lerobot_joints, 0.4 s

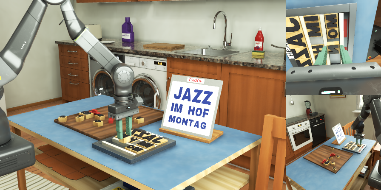R joints 33 44 92 0 44 56, 430 -315 68, 1 0 -100, -100 -1 -1, 33. Torso joints 462. Base. Camera -381 -1232 530, 68 69 -25, 71 -71 -1
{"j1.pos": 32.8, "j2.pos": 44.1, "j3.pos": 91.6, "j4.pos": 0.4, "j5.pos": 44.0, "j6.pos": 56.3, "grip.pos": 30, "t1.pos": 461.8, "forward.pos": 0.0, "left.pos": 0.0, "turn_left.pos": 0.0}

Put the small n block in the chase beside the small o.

{"j1.pos": 32.8, "j2.pos": 44.3, "j3.pos": 91.5, "j4.pos": -0.2, "j5.pos": 44.1, "j6.pos": 57.1, "grip.pos": 26, "t1.pos": 461.8, "forward.pos": -0.2, "left.pos": -0.2, "turn_left.pos": 0.0}
